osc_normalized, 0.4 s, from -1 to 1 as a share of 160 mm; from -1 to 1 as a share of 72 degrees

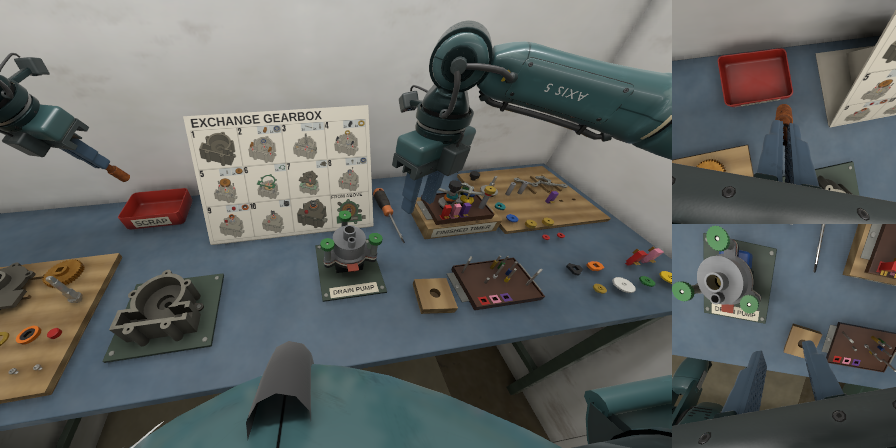R 430 -202 1081, 0 1 -100, 41 -91 -1, 38. L 612 372 1098, 39 -16 -90, -36 -93 1, 5. Base. Head -9 45. Camera 110 -12 1364, 70 -11 -70, -15 -99 0

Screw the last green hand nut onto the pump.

[-0.153, -0.423, 0.126, 0.001, -0.001, 0.003, 0.30, 0.433, 0.110, -0.312, -0.030, -0.169, 0.294, 1.00, 0.000, 0.000, 0.000, 0.000, 0.000]
